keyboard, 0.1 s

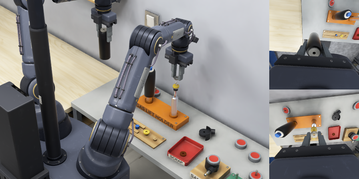R 191 995 1501, 0 100 0, 71 0 -70, 26. L -118 888 1638, 0 100 0, 71 0 -70, 50. Base. Camera 1240, 1 58 81, 100 -1 0

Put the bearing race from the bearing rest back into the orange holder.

R> a1 w1 x26 L> x10
